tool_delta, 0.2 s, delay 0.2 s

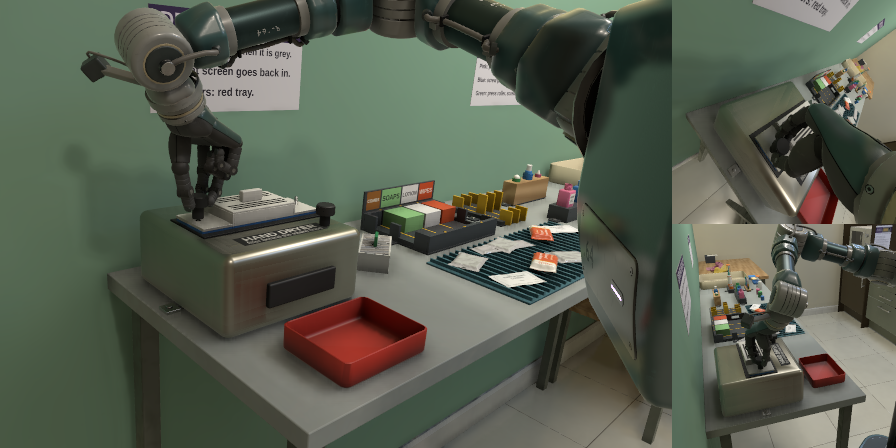R -173 213 754, 1 100 0, 35 -1 94, 20, tips 16 27 124, 24 62 126, 7 62 126, -10 42 56, -22 42 51. Base. Camera 372, 2 30 95, 100 -8 0

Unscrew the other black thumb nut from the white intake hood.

R500498497500501385485t500518494i498489496m499490495r500500500l500500500 B500500500
